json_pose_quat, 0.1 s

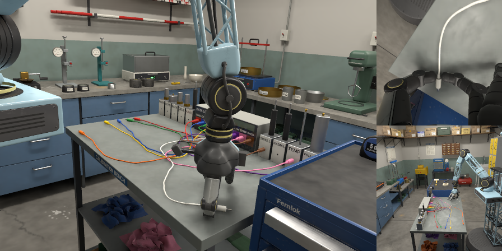R 405 -352 856, 2 2 -100, 88 47 2, 9, tips 0 -18 158, 30 125 157, 0 14 160, -30 125 157. Base. Camera -106 -686 1242, 74 61 -29, 65 -76 6
{"arm": {"position": [0.405, -0.352, 0.856], "rotation": [0.003, 0.517, 0.856, 0.013], "gripper": 0.009, "thumb": [0.000, -0.018, 0.158], "index": [0.030, 0.125, 0.157], "middle": [0.000, 0.014, 0.160], "ring": [-0.030, 0.125, 0.157]}, "base": [0.000, 0.000, 0.000]}

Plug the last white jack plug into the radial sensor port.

{"arm": {"gripper": 0.001, "thumb": [0.000, -0.014, 0.158], "middle": [0.000, 0.009, 0.160]}}
